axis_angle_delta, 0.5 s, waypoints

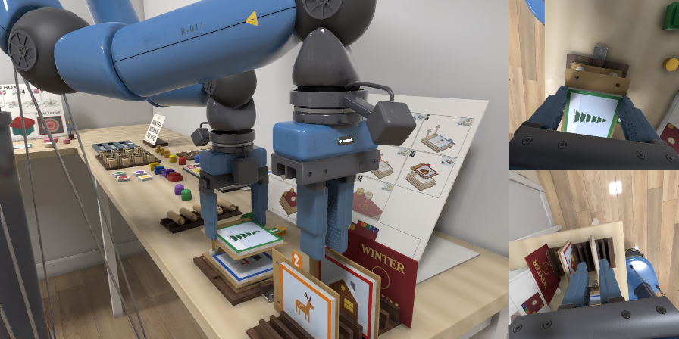R 637 -318 146, 0 0 -100, -75 -66 0, 19. L 499 -130 76, 0 0 -100, 76 66 0, 77. Base. Camera 632 -674 317, -18 95 -26, 98 18 -2

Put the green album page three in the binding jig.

right position: 0.0 0.0 0.0
left position: 0.0 0.0 -2.0; gripper: 7.4
base: 0.0 0.0 0.0
